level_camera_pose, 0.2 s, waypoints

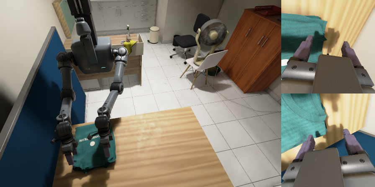R -416 907 265, 11 86 -50, 18 -51 -84, 76. L -206 907 311, 11 86 -50, 18 -51 -84, 77. Base. Camera 1838, 1 75 67, 100 -1 0
R396727316511586450518449416076 L449727328511586450518449416077 B500500500

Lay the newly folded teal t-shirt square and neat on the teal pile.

R396726316510585449519448417076 L448726328511586450517448416077
